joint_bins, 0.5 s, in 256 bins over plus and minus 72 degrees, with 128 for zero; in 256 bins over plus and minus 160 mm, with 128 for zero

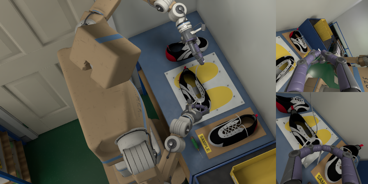R joints -1 20 -41 122 -2 -57 87, 377 -67 163, 66 43 -61, 70 -66 29, 0, tips 0 -7 130, 0 6 131. L joints 97 44 -112 103 -6 27 -130, 420 45 376, 4 -93 -37, -48 -34 81, 0, tips 0 5 147, 0 -9 148. Torso joints 621. Base. Camera 51 -580 1660, 5 43 -90, 92 -37 -12

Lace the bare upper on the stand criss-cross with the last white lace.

137 134 155 116 88 181 219 1 128 128 128 128 128 128 128 128 128 128 128 128 128 0 128 128 128 128 128 128 128 128 128 128
